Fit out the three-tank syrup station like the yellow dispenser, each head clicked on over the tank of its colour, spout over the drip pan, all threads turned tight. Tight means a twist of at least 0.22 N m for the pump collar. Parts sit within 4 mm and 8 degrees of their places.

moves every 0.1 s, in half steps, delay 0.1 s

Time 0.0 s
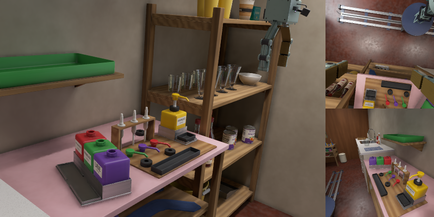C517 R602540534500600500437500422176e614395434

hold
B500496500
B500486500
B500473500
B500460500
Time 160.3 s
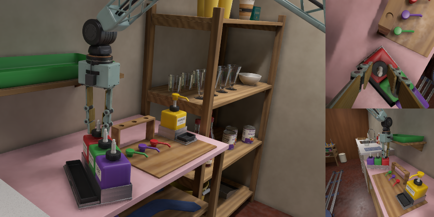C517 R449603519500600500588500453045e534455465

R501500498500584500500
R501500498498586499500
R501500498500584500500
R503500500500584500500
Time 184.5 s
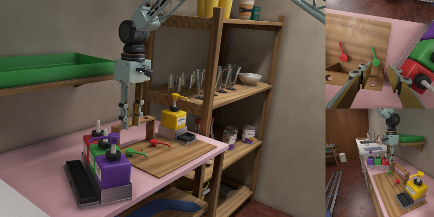C517 R476604543501600499441499419050e549450480

R502586514
R500562503
R500530497503500502500
R500508497
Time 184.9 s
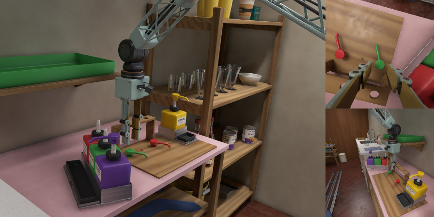C517 R476620547501600499446500416050e545462486

hold
hold
R500502500
R500502500
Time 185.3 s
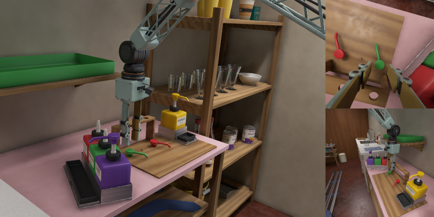C517 R476620546500600500447500415050e545462486

R499516502
R500534500
R500546500
R500546500
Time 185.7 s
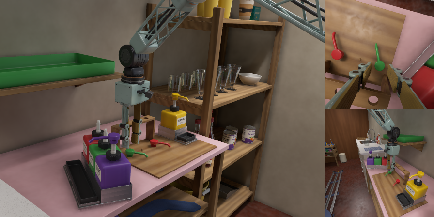C517 R476625546500600500447500415050e544464486

R500538500
R500528500
R500516500
hold
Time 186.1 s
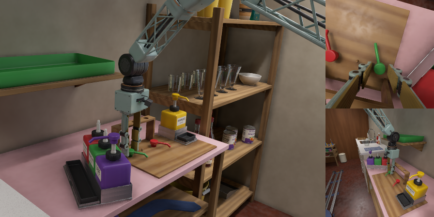C517 R476633546500600500447500415050e542470488

hold
hold
R500500500500500500460
R500500500500500500460
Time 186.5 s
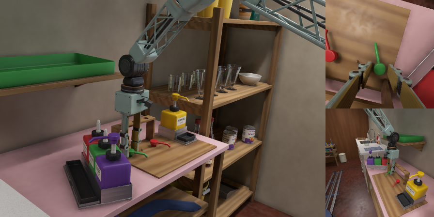C517 R476633546500600500447500415050e542470488

R500500500500500500460
R500500500500500500461
hold
hold
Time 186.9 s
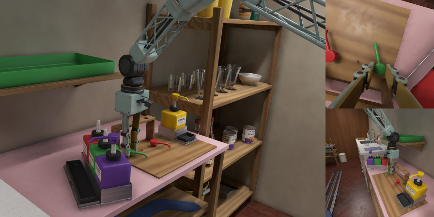C517 R476633546500600500447500415034e542470488

R500488500
R500458500
R500424500
R500402500
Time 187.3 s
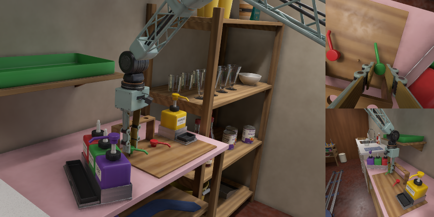C517 R476627546500600500447500415033e543467487

R501396498
R499394494
R496402489498510499500
R492422481498536499500
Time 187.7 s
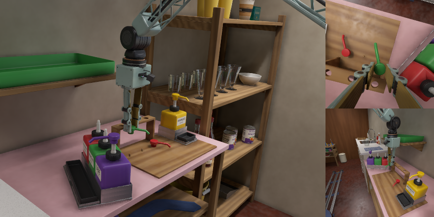C517 R476605546499600501446500416033e548453483

R488442470498558499500
R486452460498570499500
R484458456498574499500
R484460456498576499500
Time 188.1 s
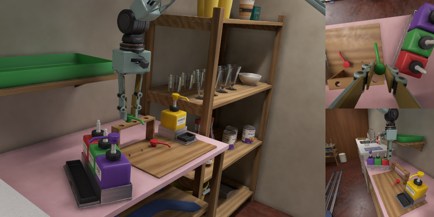C517 R473591538499600501412500453033e550442474

R483464453498576499500
R482466449498574499500
R483468448498574499500
R482476449497574500500
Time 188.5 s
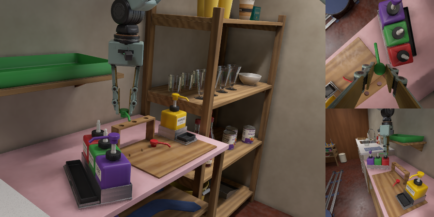C517 R469583527500600501400500508033e550437467

R480482451497574500500
R480486448497574500500
R481490444500574500500
R481492441500576500500
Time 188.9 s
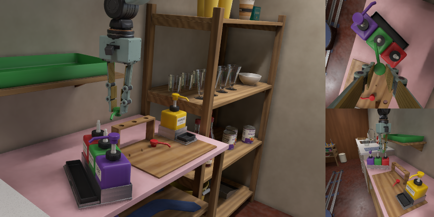C517 R466580517500600500416500554033e549434462

R478490441499574502500
R479490443497574500500
R481494447497572500500
R485502458498568499500
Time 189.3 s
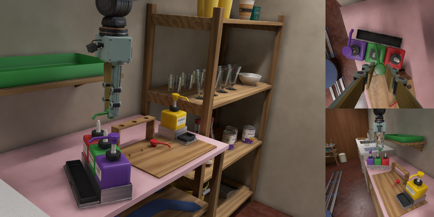C517 R461578505500600500457499590033e547431454

R489514468498552499500
R492532478497528500500
R494538485
R498524493
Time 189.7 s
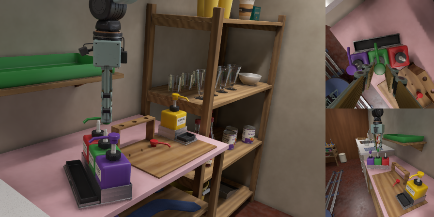C517 R459583498501600500487500599033e544432451

hold
R502496501
hold
hold
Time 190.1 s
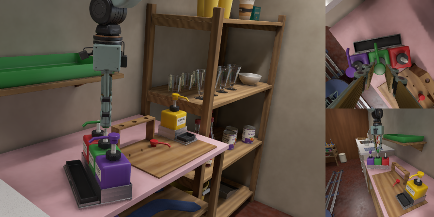C517 R459585498500600499487501599033e544433451

R498504499
R498510499
R500516500
R500514500
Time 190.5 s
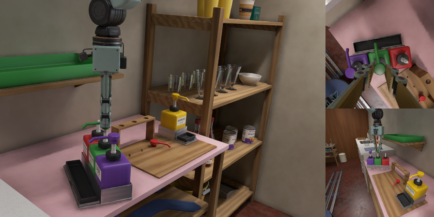C517 R459586498500600499487501599033e543433451

R500510500502500501500
hold
hold
hold
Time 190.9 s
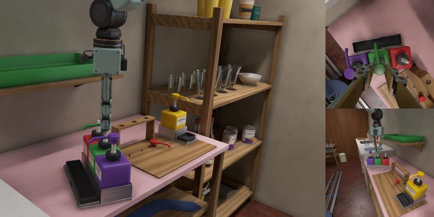C517 R459587498499600500487500599033e543433451

R500512500
R500520500
R500526500
R499530502
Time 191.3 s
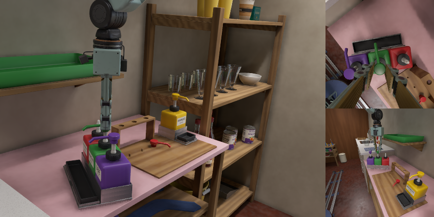C517 R459588498500600500487500599033e542434452

hold
hold
hold
R499508502
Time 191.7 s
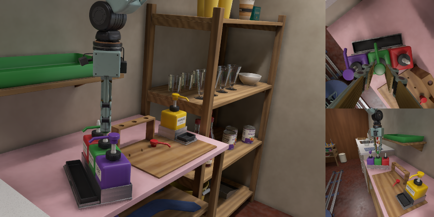C517 R459589498500600500487500599033e542435452

R499498502
R499496502
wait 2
R499496502500500500517
hold
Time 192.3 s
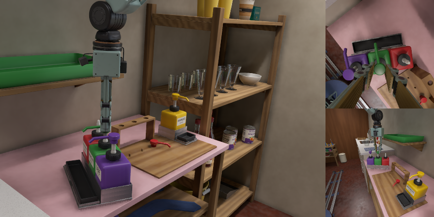C517 R459589498500600500487500599033e542435452

hold
hold
hold
hold
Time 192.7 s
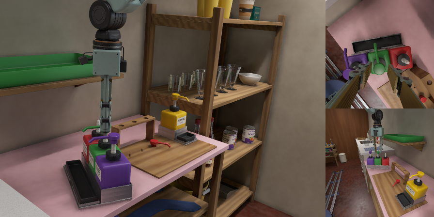C517 R459589498500600500487500599050e542434452

R503488502
R505462509
R514452524500486500500
R520466542500462500500
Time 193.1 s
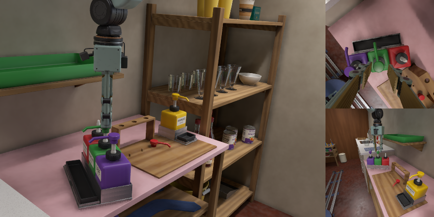C517 R460582500500600500483500599050e545431452

R529490559500442500500
R538504574498432499500
R543510581500430500500
R540516575500430500500
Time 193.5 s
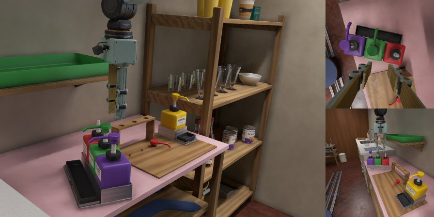C517 R468582515500600499440500580050e550432460

R538518568501430498500
R537522573503428500500
R540528575503428500500
R541528577502428501500
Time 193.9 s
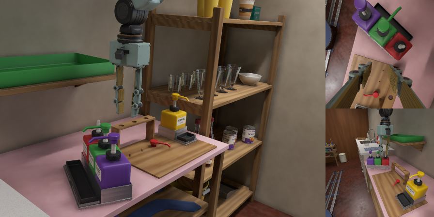C517 R475586529500600499410500544050e552435468

R538526577502428501500
R538526577503428500500
R541528577503428500500
R541526576503428500500
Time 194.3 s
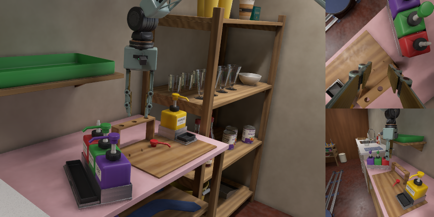C517 R484592547500600499401500484050e556442481

R541526577503428500500
R540528575503428500500
R538528577502428501500
R536530567502428501500
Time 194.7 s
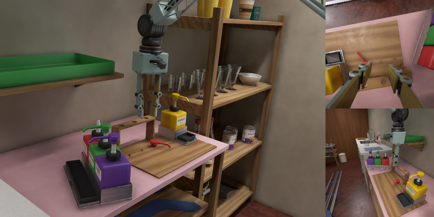C517 R492597561500600499420500441050e559447489

R531534558503426500500
R523554544503446500500
R520578539503476500500
R513588526
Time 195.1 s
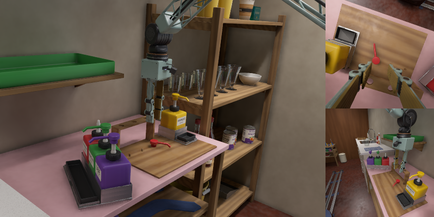C517 R498607573501600498453499412050e562456498

R505576509504500501500
R500546500
hold
R498500499
